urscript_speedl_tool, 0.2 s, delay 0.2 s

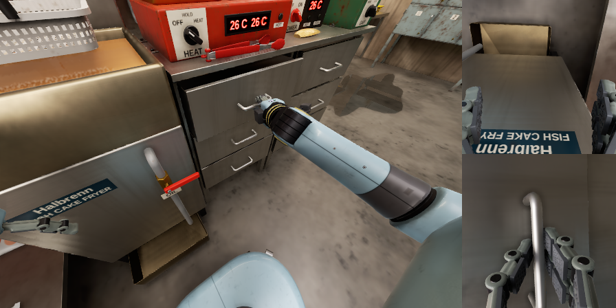R 95 286 477, -17 31 93, 17 94 -28, 10. L -380 349 57, 0 100 -1, -83 -1 -55, 104. Camera 368, 0 75 66, 100 0 0

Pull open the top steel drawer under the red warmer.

speedl(in_tool([0.064, 0.061, -0.158, 0.00, 0.00, 0.00]), a=5) # right
rq_move(255) # right
speedl(in_tool([0.000, 0.000, 0.000, 0.00, 0.00, 0.00]), a=5) # left
rq_move(0) # left
